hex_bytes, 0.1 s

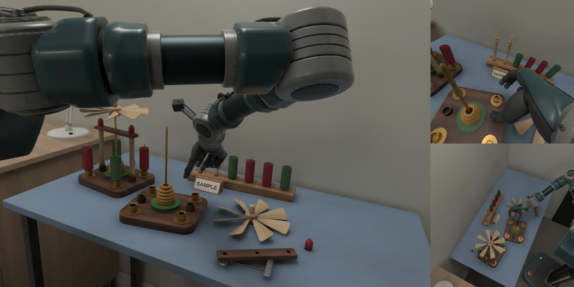R -39 313 814, -39 90 18, 42 0 91, 64, tips 15 7 124, 24 87 125, 6 86 125, -10 40 66, -22 39 60. Base. Camera 1248, 2 28 96, 100 -6 0

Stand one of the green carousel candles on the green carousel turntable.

7908E276D7C877D8A154F800800800800800800800800800800800800800800800800800800
